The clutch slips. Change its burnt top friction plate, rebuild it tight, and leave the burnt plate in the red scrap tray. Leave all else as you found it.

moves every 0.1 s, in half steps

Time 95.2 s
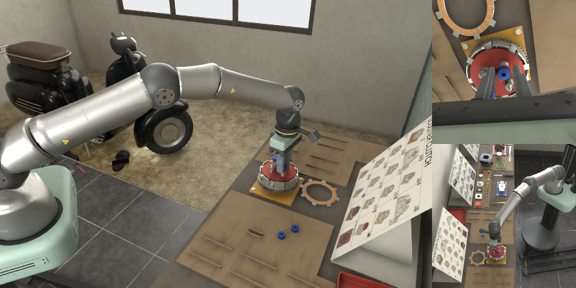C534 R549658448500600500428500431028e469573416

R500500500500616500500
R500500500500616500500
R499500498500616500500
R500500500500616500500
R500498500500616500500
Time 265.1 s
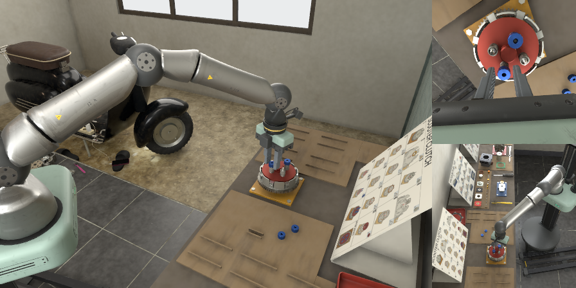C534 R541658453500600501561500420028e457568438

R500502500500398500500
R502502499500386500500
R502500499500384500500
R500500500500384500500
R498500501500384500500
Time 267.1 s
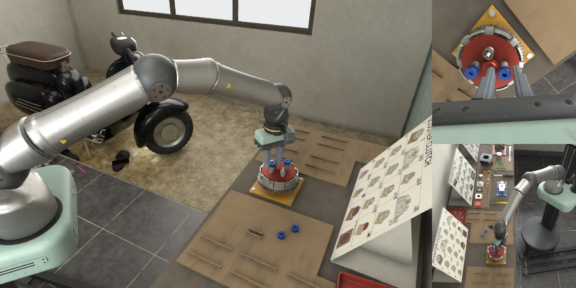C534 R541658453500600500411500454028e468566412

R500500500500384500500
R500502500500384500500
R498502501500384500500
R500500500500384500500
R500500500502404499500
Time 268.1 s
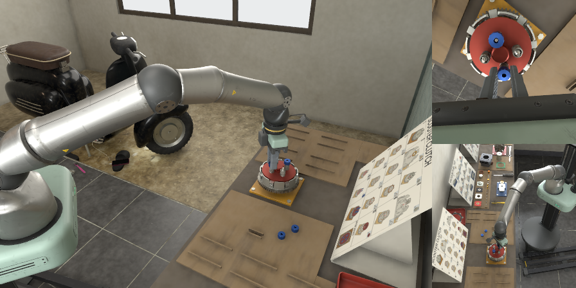C534 R541658453500600500515500401019e470569405

R500500500500518500500
R500500500500564500492
R500500500500602500500
R500500500500614500500
R500500500500616500500
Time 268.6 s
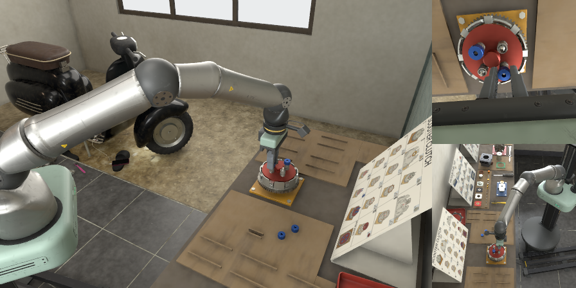C534 R541658453500600500441500419019e469567408

R500500500500616500500
R500500500500616500500
R500500500500618500500
R501500502500616500500
R501500502500614500500
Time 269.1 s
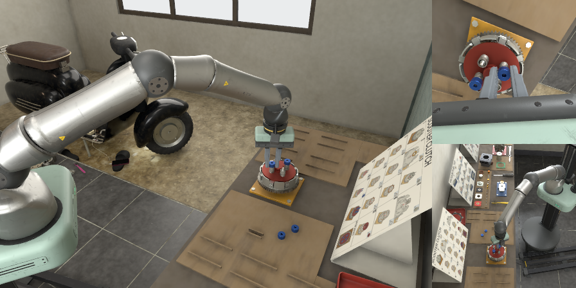C534 R541659453500600500402500518019e466565415

R501500502500616500500
R501500502500616500500
R503500501500616500500
R503500501500616500500
R503500501500616500500
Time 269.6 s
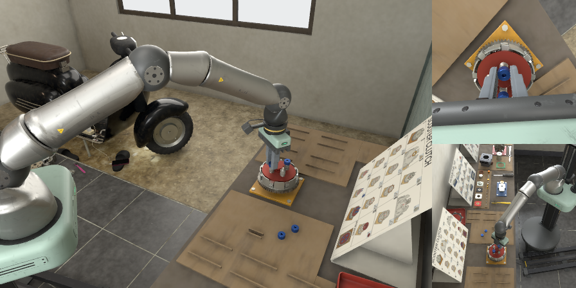C534 R541659453500600500474500597019e464565422

R503500501500616500500
R502500499500616500500
R502500499500616500500
R502500499500616500500
R502500499500616500500
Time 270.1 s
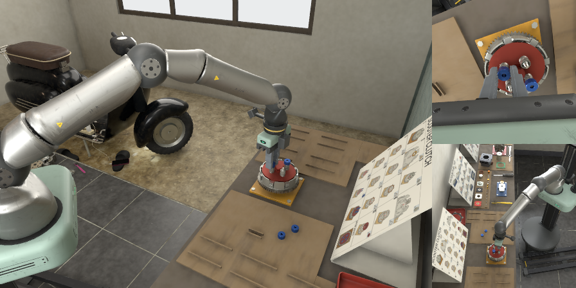C534 R541659453500600500576500565019e461565428

R502500499500616500500
R502500499500616500500
R502500499500616500500
R502500499500616500500
R502500499498616501500
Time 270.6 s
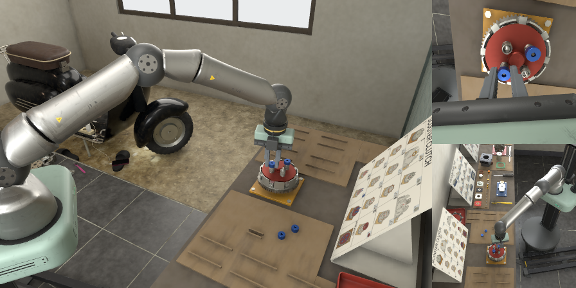C534 R541659453500600501592500460019e459567435

R502500499498616501500
R500500500500598500500
R500500500500552500500
hold
hold
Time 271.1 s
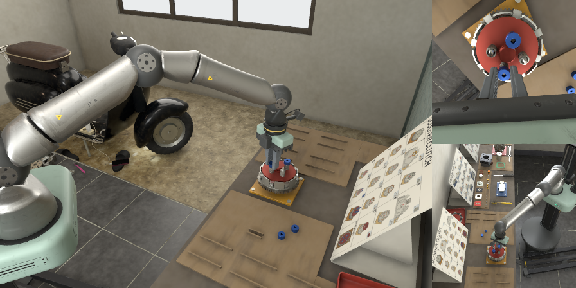C534 R541659453500600501555500417019e457569438

R500500500500500500510
R500500500500500500509
R500500500500496500500
R499500498500458500500
R499500498500412500500
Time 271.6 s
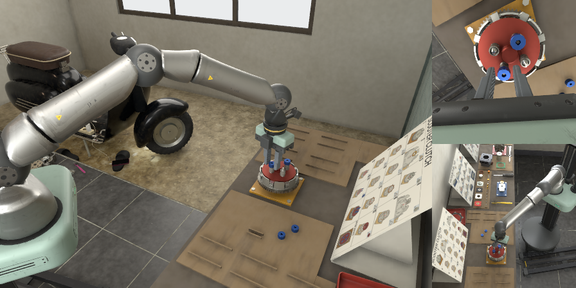C534 R541659453500600501573500432028e457569437

R500500500500390500500
R500500500500384500500
R500500500500384500500
R500500500500384500500
R500500500500384500500
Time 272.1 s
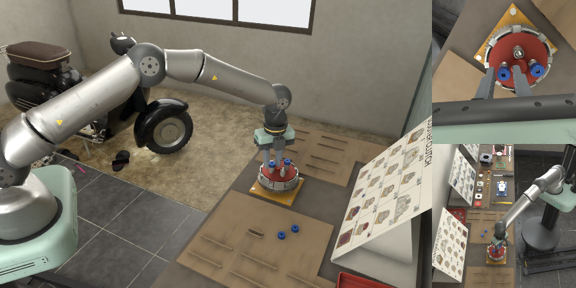C534 R541659453500600500593500536028e460566431

R500500500500384500500
R502500499500384500500
R500500500500384500500
R500500500500384500500
R500500500500386500500
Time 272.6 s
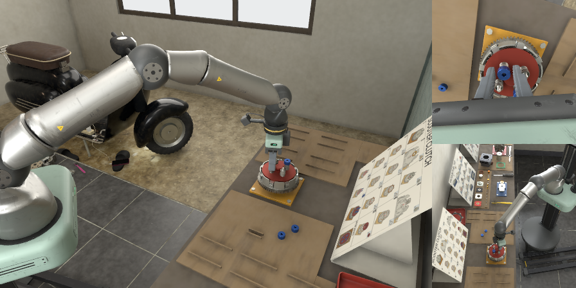C534 R541659453500600500508500600028e463565425

R500500500500384500500
R500500500500384500500
R500500500500384500500
R500500500500384500500
R500500500500384500500
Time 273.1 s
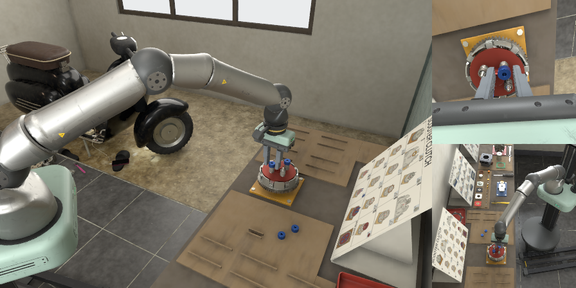C534 R541659453500600500420500560028e465565418

R499500498500384500500
R500500500500386500500
R500500500500384500500
R500500500500384500500
R500500500500384500500
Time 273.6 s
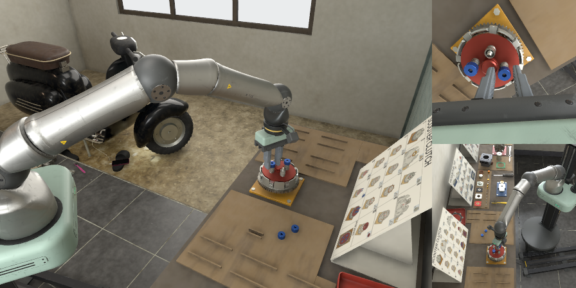C534 R541658453500600500417500444028e468567411

R500502500500384500500
R500502500500384500500
R500500500500384500500
R500498500500388500500
R500500500502426499500
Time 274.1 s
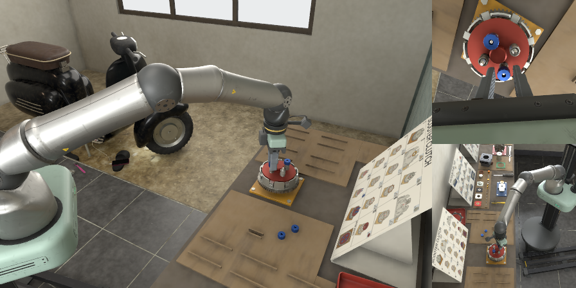C534 R541658453500600500503500400028e470569406

R498502501502472499486
hold
hold
hold
R500500500500504500493
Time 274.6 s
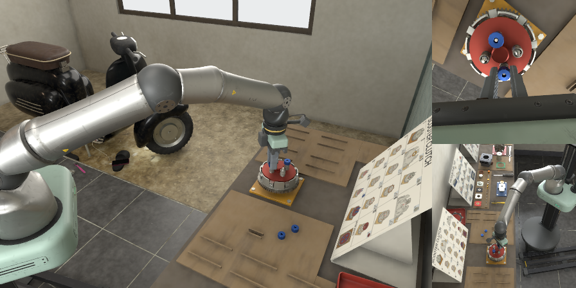C534 R541659453500600500515500401018e470569405

R500500500500540500504
R500500500500588500500
R500500500500610500500
R500500500501614502500
R500500500501616502500
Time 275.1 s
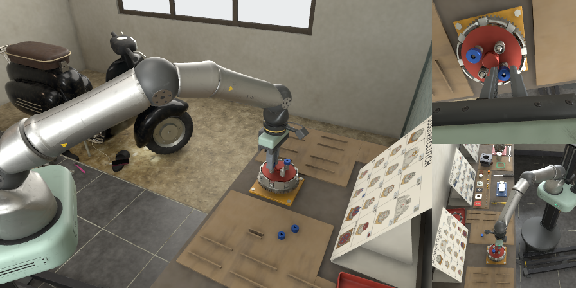C534 R541659453500600501441501419018e469567409

R500500500498616501500
R500500500498616501500
R500500500500616500500
R500500500500616500500
R500498500500616500500
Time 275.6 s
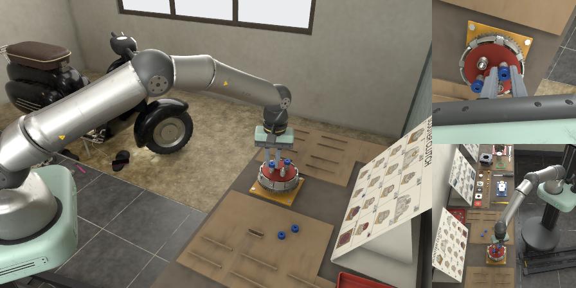C534 R541659453500600500402500518018e466565416

R500498500500616500500
R500498500500616500500
R500498500500616500500
R502498499500616500500
R502498499501616502500
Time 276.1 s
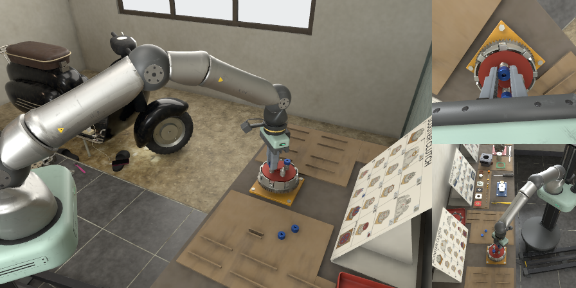C534 R541659453500600500485500599018e463565423

R502498499500616500500
R502498499500616500500
R502498499500616500500
R502498499500616500500
R502498499500616500500
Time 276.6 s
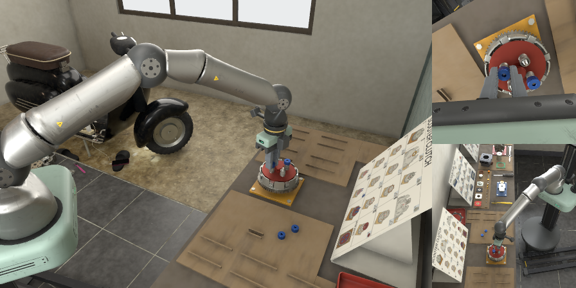C534 R541659453500600501583500556018e461566429

R502498499500616500500
R502498499498616501500
R502498499498616501500
R502498499500616500500
R502498499499616498500
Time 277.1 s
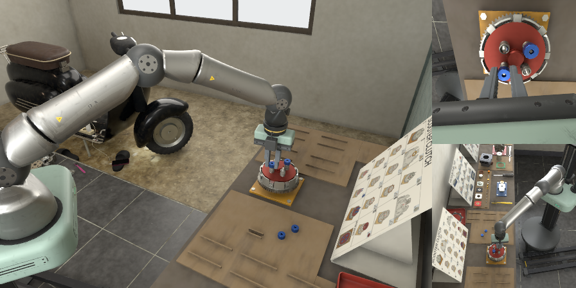C534 R541659453500600501586500450018e458568435

R500498500498614501500
R500498500500576500500
R500498500500528500500
hold
hold
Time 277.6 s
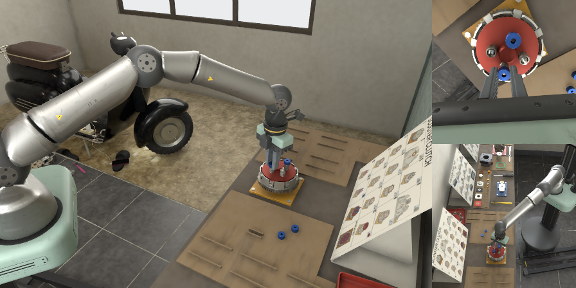C534 R541659453500600501555501417018e457569438

R500498500499500498510
hold
hold
hold
R500502500499480503500
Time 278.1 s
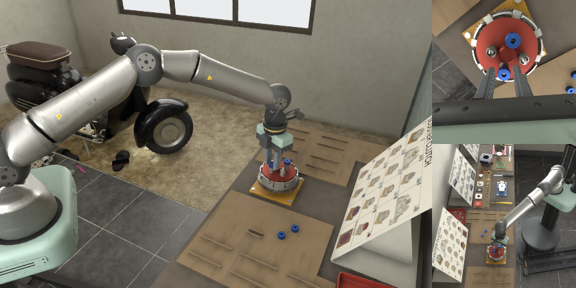C534 R541659453500600500557500418028e457569438

R500502500498434501500
R501502497500398500500
R499498498500386500500
R500500500500384500500
R500500500500384500500
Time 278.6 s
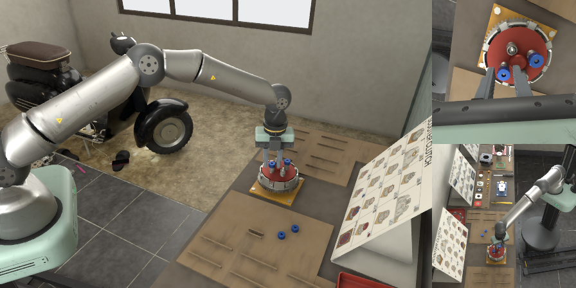C534 R541659453500600500600500503028e459567434

R500500500500384500500
R500500500501384502500
R500500500501386502500
R500498500500384500500
R500498500500384500500
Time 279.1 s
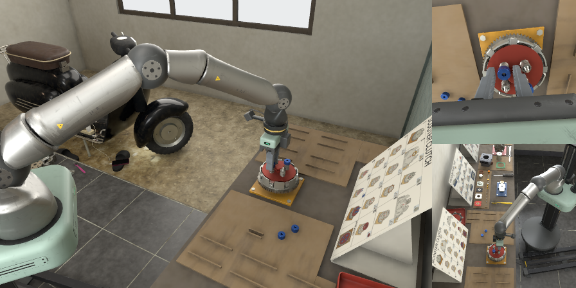C534 R541659453500600500540500591028e462565427

R500500500500384500500
R500502500500384500500
R500500500500384500500
R500500500500384500500
R500500500500384500500
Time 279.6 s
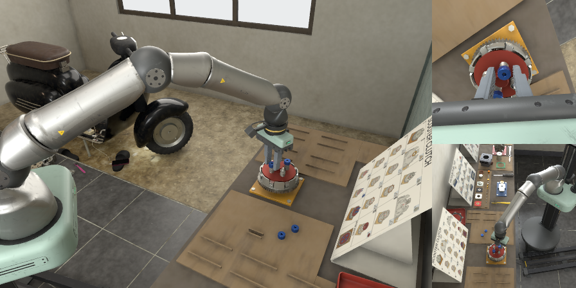C534 R541659453500600500435500576028e464565420

R500500500500386500500
R500500500500386500500
R500500500500384500500
R500500500500384500500
R500500500500384500500
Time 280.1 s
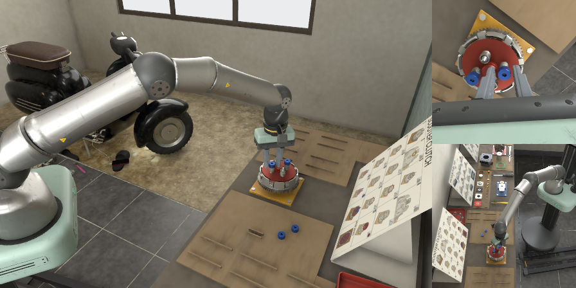C534 R541659453500600500403500474028e467566413

R500500500500384500500
R500500500500384500500
R500500500500384500500
R500500500500384500500
R500500500500384500500
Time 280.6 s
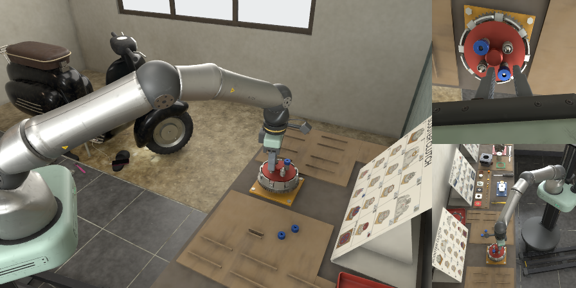C534 R541659453500600500470500404028e470568407

R500500500500402500500
R500502500500450500500
R500502500500486500486
R500500500
hold
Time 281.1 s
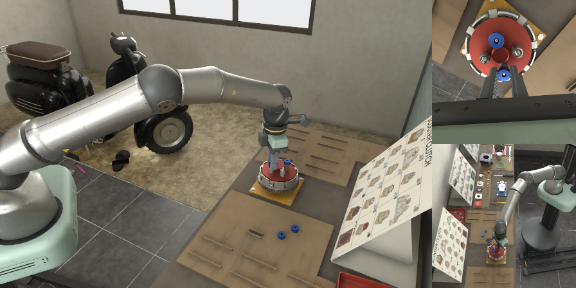C534 R541659453500600500516500401019e470570405

hold
R500500500502520499500
R500500500502566499492
R500500500500602500500
R500500500500614500500
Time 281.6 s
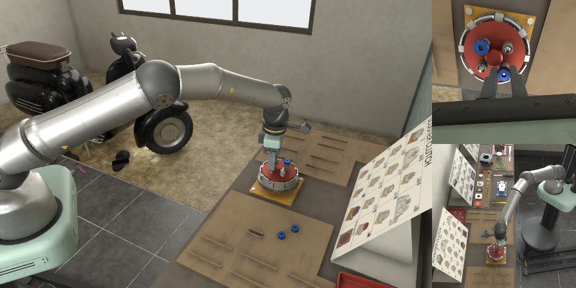C534 R541659453500600500461500408019e469568407

R500500500500616500500
R500500500500616500500
R500500500500616500500
R500500500500616500500
R501500502500616500500
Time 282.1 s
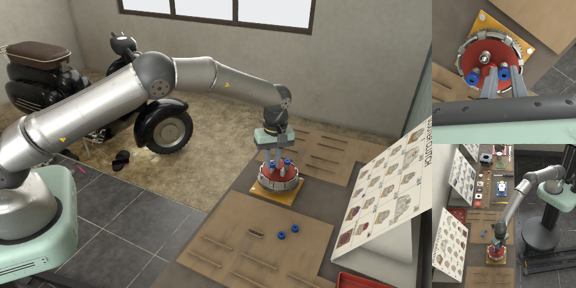C534 R541659453500600500400500496019e467566414

R501500502500616500500
R501498502500616500500
R501498502500616500500
R501498502500616500500
R503498501500616500500
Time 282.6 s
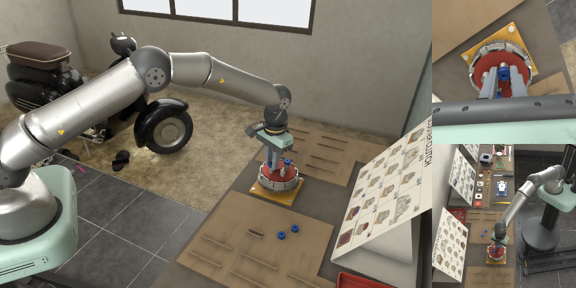C534 R541659453500600500453500588019e464565421

R503498501500616500500
R503498501500616500500
R503498501500616500500
R502498499500616500500
R502498499499616498500
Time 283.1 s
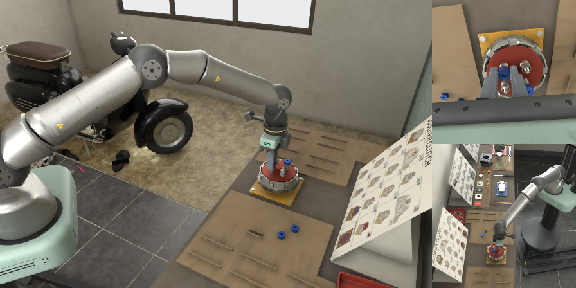C534 R541659453499600500550500587019e462566427

R502498499499616498500
R502498499500616500500
R502498499500616500500
R502498499500616500500
R502498499498616501500
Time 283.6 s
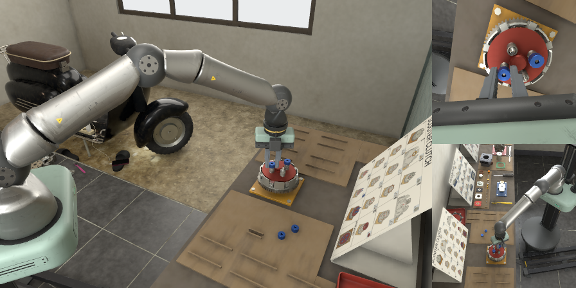C534 R541659453500600501600500492019e459567433

R502498499498614501500
R500498500499614498500
R500498500499598498500
R500498500500552500500
R500498500500514500500
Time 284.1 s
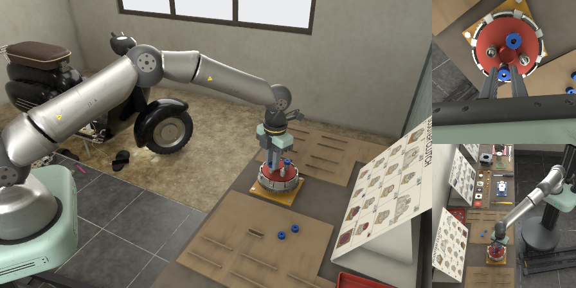C534 R541659453500600501556500417019e457569438

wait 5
R500496500
hold
hold
R500496500500500500510
R500496500500500500509
hold
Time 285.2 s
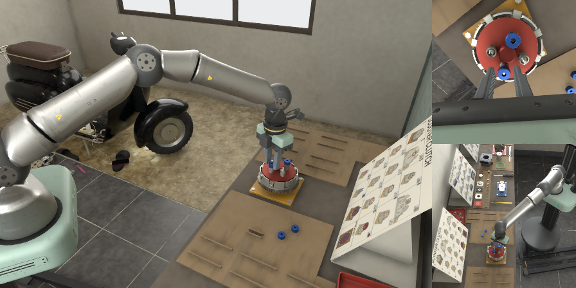C534 R541658453500600501555500417028e457569438

hold
R499502498498480501500
R500502500498436501500
R500502500500398500500
R499500498500386500500
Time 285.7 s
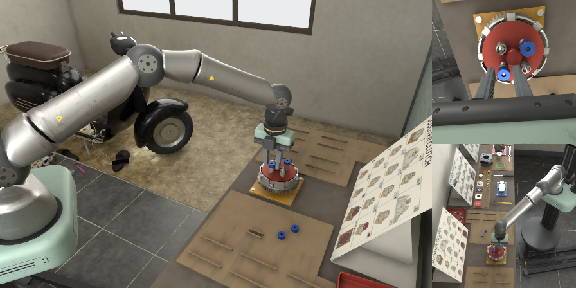C534 R541659453500600500591500459028e458568436

R499498498500384500500
R501498502500384500500
R500500500500384500500
R500500500500386500500
R500500500501384502500
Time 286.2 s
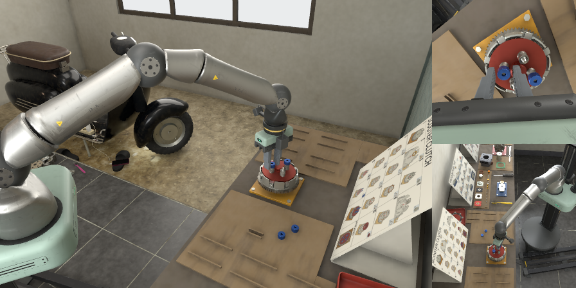C534 R541659453500600500577500564028e460566430

R500500500500384500500
R502500499500384500500
R500500500500384500500
R500502500500386500500
R500500500500384500500
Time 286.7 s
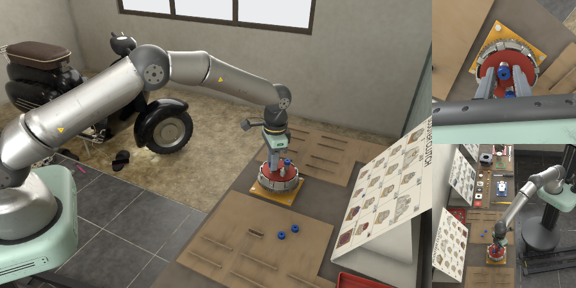C534 R541659453500600500475500597028e463565423

R500498500500384500500
R500500500500384500500
R500500500500384500500
R500500500500384500500
R500500500500386500500
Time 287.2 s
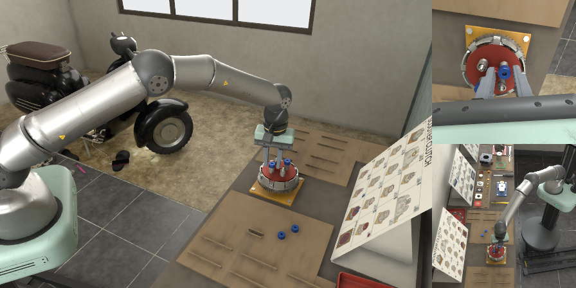C534 R541659453500600500402500519028e466565416

R500500500500386500500
R500500500500384500500
R500500500500384500500
R500500500500402500500
R500502500500448500500
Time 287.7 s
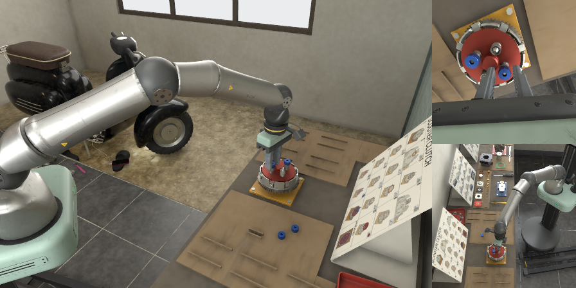C534 R541659453500600500427500431028e469567410

R500500500500486500484
R500500500
hold
hold
hold
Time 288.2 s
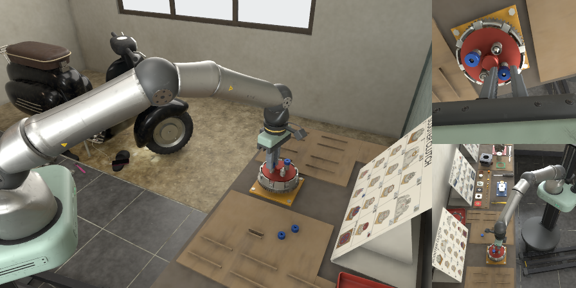C534 R541659453500600500432500427019e469567410

hold
R500500500500520500500
R500500500500566500500
R500500500500602500490
R501500502500614500500
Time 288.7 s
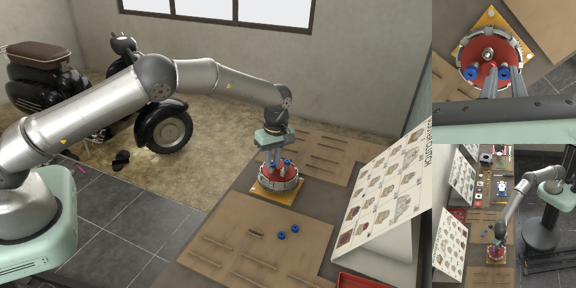C534 R541659453500600500403500474019e468566412

R501500502500616500500
R501500502500616500500
R501500502500616500500
R501500502500616500500
R501500502500616500500
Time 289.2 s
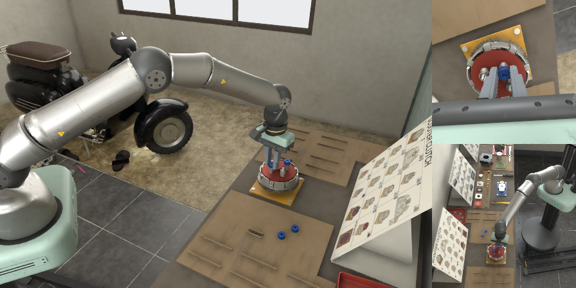C534 R541659453500600500427500568019e465565419

R501500502500616500500
R503500501500618500500
R503500501500618500500
R503500501500618500500
R503500501500616500500
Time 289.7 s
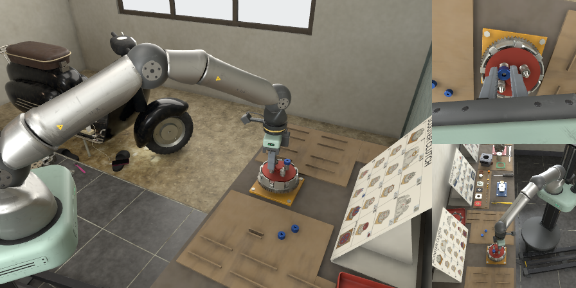C534 R541659453500600500540500592019e462565426

R502500499500616500500
R502500499500618500500
R502500499500618500500
R502500499500618500500
R500500500500618500500
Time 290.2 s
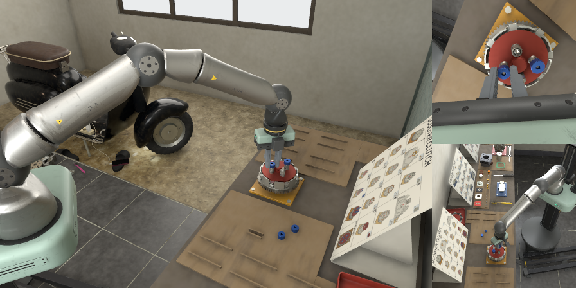C534 R541659453500600500600500504018e460566432

R501500502500616500500
R501500502500618500500
R500500500500620500500
R502500499500600500490
R500500500500554500490
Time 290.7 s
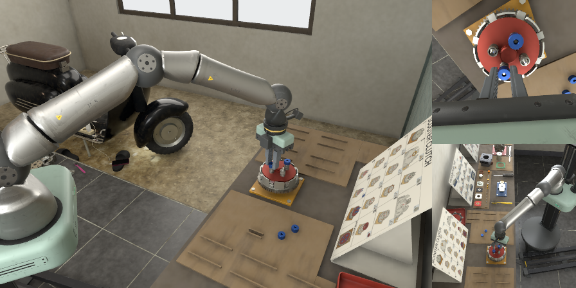C534 R541659453500600501561501421018e457569438

R500500500500516500510
hold
hold
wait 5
R500502500
hold
